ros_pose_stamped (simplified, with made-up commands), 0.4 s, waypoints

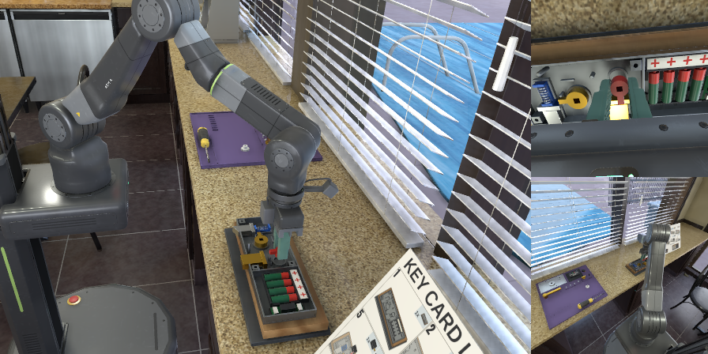R 492 -446 942, 0 0 -100, -2 -100 0, 20. Base. Camera 261 -1140 1544, 23 83 -51, 97 -24 5
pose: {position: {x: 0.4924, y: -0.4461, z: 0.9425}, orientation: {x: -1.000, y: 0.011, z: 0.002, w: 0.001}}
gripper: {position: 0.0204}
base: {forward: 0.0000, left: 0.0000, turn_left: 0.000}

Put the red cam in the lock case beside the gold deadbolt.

pose: {position: {x: 0.4928, y: -0.4438, z: 0.9416}, orientation: {x: -1.000, y: 0.010, z: 0.002, w: 0.001}}
gripper: {position: 0.0000}
base: {forward: -0.0001, left: 0.0000, turn_left: 0.000}
